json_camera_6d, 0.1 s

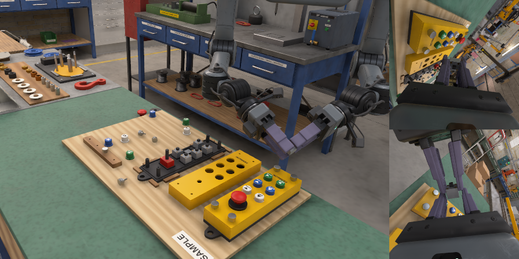R 224 51 830, 55 73 -40, -10 -42 -90, 38. L 252 36 835, -82 54 -17, -9 -42 -90, 23. Base. Camera 565, 5 -88 -47
{"right": {"position": [0.224, 0.051, 0.830], "rotation": [0.827, -0.538, 0.163, -0.096, -0.421, -0.902], "gripper": 0.038}, "left": {"position": [0.252, 0.036, 0.835], "rotation": [0.559, 0.727, -0.398, -0.091, -0.423, -0.902], "gripper": 0.023}, "base": [0.000, 0.000, 0.000]}

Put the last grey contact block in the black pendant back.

{"right": {"position": [0.212, 0.037, 0.838], "rotation": [0.831, -0.532, 0.163, -0.090, -0.417, -0.904], "gripper": 0.038}, "left": {"position": [0.263, 0.031, 0.836], "rotation": [0.569, 0.721, -0.397, -0.099, -0.419, -0.902], "gripper": 0.000}, "base": [0.000, 0.000, 0.000]}
